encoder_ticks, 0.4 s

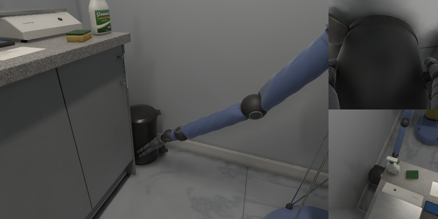R joints 27 14 -17 34 8 -21 -56, 947 -478 124, 64 -28 -72, 40 92 0, 152, tips 0 -98 174, 15 91 178, -15 91 178. Torso joints 476. Camera 463 592 1060, 29 -83 -48, -94 -33 0
2353,2205,1857,2435,2134,1812,1413,152,0,-98,174,15,91,178,-15,91,178,476

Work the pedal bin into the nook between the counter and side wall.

2366,2208,1852,2416,2116,1834,1408,149,0,-66,184,15,90,178,-15,63,185,476
